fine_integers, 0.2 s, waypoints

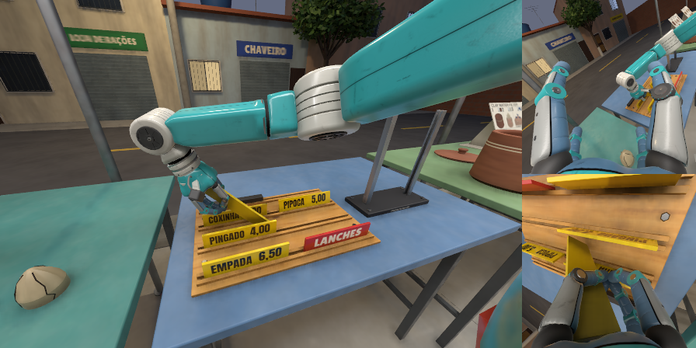R 494 -183 80, -10 -41 -91, 85 44 -29, 4, tips 0 -10 121, 7 0 121, 0 8 121, -7 0 121. L 415 177 395, 46 -88 -7, -82 -46 33, 126, tips 0 73 123, 73 0 123, 0 -73 123, -73 0 123. Base. Head -37 25. Camera 151 -55 339, 73 -54 -43, -60 -80 0
49363,-18314,8023,14828,25597,-6229,411,0,-976,12084,684,0,12084,0,775,12101,-669,0,12074,41502,17737,39522,16873,-6632,12783,12610,0,7272,12312,7280,0,12308,0,-7281,12308,-7280,0,12308,0,0,0,-6381,4434

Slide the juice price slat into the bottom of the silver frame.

48167,-21357,8082,14821,25643,-6253,0,0,-888,12060,337,0,11915,0,282,11863,-216,0,11847,41514,17707,39495,16880,-6625,12773,12610,0,7274,12311,7282,0,12307,0,-7282,12307,-7282,0,12307,-7,0,2,-6366,4436
